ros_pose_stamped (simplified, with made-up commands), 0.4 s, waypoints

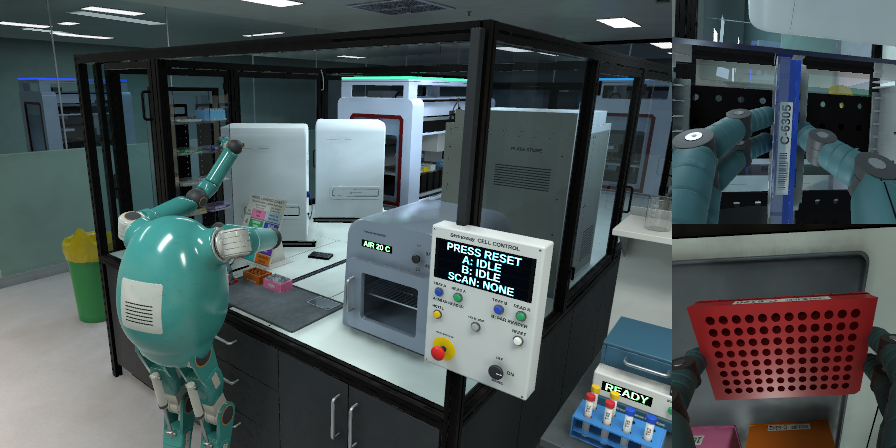R 397 84 79, 5 0 -100, 33 95 1, 120, tips 0 -68 146, 12 69 147, -12 69 147. L 673 246 652, 64 76 -11, -4 -11 -99, 11, tips 0 14 145, 12 -14 147, -12 -15 147. Base. Camera -1442 -1201 938, 90 35 -26, 37 -93 1
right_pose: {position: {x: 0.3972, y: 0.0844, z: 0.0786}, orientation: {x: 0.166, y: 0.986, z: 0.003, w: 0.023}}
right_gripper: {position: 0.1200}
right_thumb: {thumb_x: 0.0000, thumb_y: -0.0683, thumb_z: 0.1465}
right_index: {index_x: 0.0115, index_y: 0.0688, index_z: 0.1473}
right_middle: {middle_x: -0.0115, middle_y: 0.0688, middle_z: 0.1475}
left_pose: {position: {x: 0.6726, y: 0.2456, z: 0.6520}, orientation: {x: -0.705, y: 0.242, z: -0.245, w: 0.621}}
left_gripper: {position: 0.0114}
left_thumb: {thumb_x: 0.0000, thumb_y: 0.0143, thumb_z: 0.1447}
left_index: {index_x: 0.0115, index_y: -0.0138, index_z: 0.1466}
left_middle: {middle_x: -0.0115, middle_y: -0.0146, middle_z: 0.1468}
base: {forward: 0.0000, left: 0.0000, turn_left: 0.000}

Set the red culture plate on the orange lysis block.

right_pose: {position: {x: 0.5271, y: 0.0379, z: 0.0932}, orientation: {x: 0.167, y: 0.986, z: 0.001, w: 0.022}}
right_gripper: {position: 0.1051}
right_thumb: {thumb_x: 0.0000, thumb_y: -0.0474, thumb_z: 0.1499}
right_index: {index_x: 0.0115, index_y: 0.0526, index_z: 0.1507}
right_middle: {middle_x: -0.0115, middle_y: 0.0525, middle_z: 0.1509}
left_pose: {position: {x: 0.6724, y: 0.2458, z: 0.6521}, orientation: {x: -0.705, y: 0.242, z: -0.244, w: 0.621}}
left_gripper: {position: 0.0005}
left_thumb: {thumb_x: 0.0000, thumb_y: -0.0028, thumb_z: 0.1375}
left_index: {index_x: 0.0115, index_y: 0.0021, index_z: 0.1397}
left_middle: {middle_x: -0.0115, middle_y: 0.0016, middle_z: 0.1400}
base: {forward: -0.0001, left: 0.0002, turn_left: 0.000}
